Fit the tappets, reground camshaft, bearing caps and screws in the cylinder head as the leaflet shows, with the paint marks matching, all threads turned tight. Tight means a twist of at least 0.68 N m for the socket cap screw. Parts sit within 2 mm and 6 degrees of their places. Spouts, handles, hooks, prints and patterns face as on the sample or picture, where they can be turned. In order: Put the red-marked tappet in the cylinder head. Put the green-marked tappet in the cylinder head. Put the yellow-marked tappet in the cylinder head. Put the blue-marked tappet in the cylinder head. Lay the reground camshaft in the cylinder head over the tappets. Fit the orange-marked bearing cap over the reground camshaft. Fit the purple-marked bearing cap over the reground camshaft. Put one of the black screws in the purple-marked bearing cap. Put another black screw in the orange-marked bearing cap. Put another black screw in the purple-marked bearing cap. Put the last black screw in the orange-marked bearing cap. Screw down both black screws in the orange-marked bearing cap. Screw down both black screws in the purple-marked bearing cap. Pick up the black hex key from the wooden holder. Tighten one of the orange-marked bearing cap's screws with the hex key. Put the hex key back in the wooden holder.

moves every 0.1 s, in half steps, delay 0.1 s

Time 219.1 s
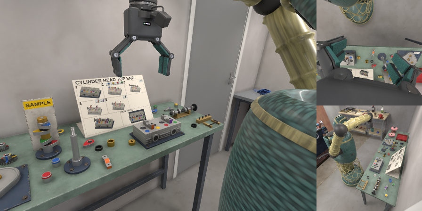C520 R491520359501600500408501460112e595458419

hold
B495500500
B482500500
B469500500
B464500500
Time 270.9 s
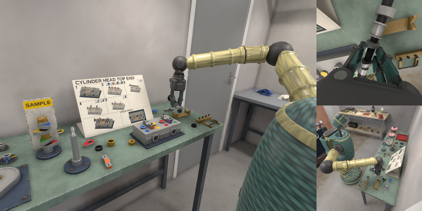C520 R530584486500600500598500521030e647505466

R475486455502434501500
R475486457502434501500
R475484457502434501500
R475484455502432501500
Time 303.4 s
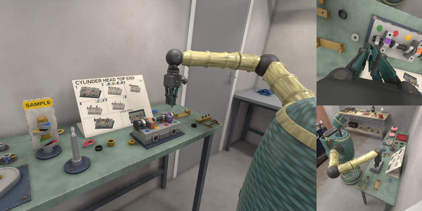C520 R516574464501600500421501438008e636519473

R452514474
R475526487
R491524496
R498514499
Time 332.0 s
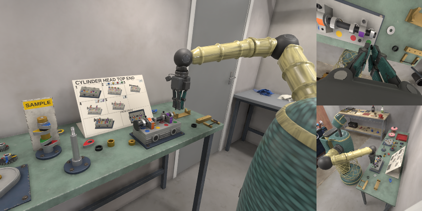C520 R524573447501600500579499561008e642495461

R411486433e405474489
R415490434
R422506437
R434520446
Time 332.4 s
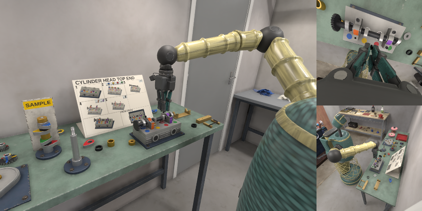C520 R506571432501600501579499561008e621489457

R457532467
R481536488
R496528498
R500514500
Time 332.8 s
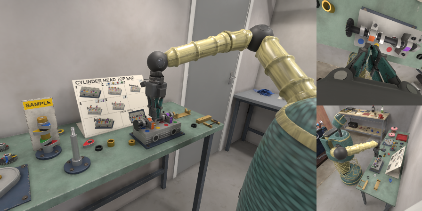C520 R500578428500600500579500561008e613490457

hold
R500502500
R500502500
hold
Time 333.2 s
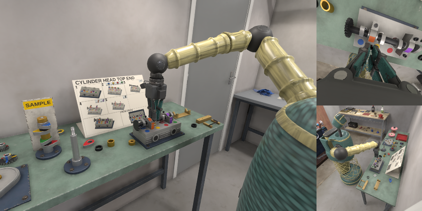C520 R500579428500600500579500561008e613490457

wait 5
R499500497
R496500494
R497504492
R498506495
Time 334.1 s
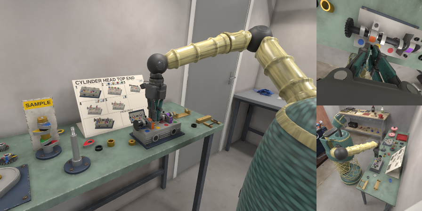C520 R500579427500600500579500561008e612490457

R498508499
R500510500
R500510500
R501510498
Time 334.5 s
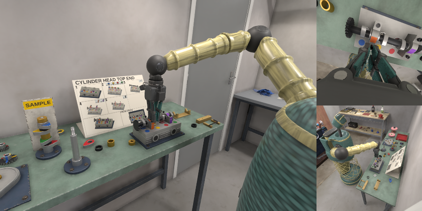C520 R499581427500600500579500561008e611491457

R501510498
R500510500
R500506500
R500504500
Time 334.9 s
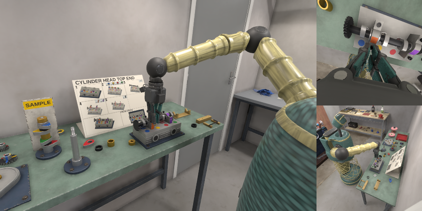C520 R499583427500600500579500561008e611491457

hold
hold
R498500499500500500511
hold
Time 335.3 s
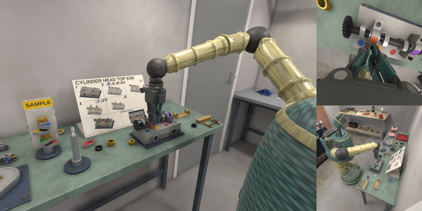C520 R500583427500600500579500561008e611491457

hold
hold
hold
hold
R500484504500486500540
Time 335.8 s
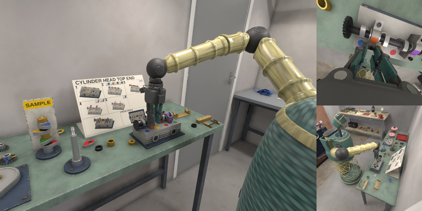C520 R499584427500600500579500561019e610491457

R498470510500468500540
R498474514500450500540
R497486518500436500522
R498494521500428500500
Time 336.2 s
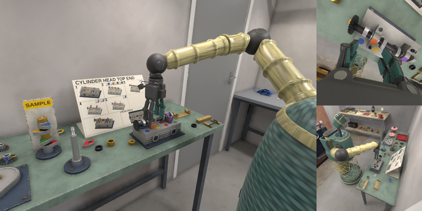C520 R499579430500600500552500585067e613495460

R499496519500426500500
R498498516502424501500e502538522
R498500516502424501500
R498500516500426500500
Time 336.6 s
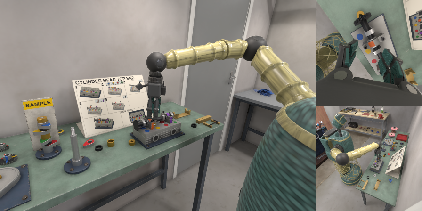C520 R499578434500600500497500600067e614503465

R498500516500428500500
R498502516502434501500
R498506514502442501500
R499512513500458500500
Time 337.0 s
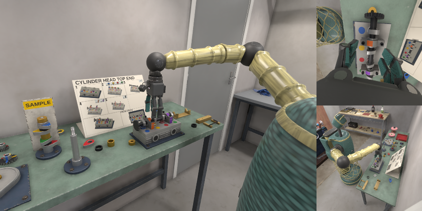C520 R498579438500600500449500586067e614508468

R498514510501474498500
R498510506500486500500
R498504499500496500500
hold
